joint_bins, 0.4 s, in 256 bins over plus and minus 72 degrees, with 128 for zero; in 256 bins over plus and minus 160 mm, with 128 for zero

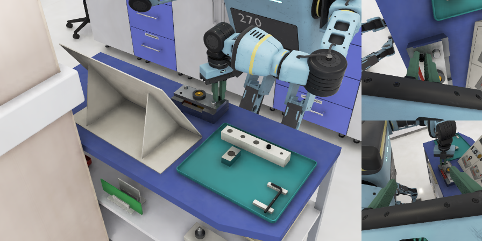R joints 55 60 21 135 -44 86 -12, 261 -233 350, 8 88 -46, 100 -8 3, 110. L joints 101 20 -83 109 -97 96 152, 412 35 68, 1 0 -100, 91 -43 1, 12. Torso joints 455. Base. Camera 1270 663 839, -57 -53 -63, -65 76 -6

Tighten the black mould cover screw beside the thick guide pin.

128 128 128 128 128 128 128 255 130 128 126 128 129 127 66 0 128 128 128 128
